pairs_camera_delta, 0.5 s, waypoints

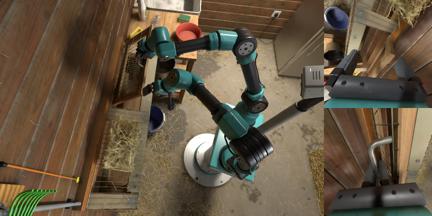R -125 -285 1088, -63 25 74, 77 34 54, 10. L -42 -74 1002, -61 26 75, -78 -6 -62, 94. Camera 2135, 4 -40 -92

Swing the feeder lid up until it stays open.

R: position x=-79 y=-25 z=-35 rotation rx=+0.6 ry=-3.3 rz=+0.9 grip=-10 | L: position x=-54 y=-17 z=+19 rotation rx=-8.6 ry=-4.2 rz=+12.9
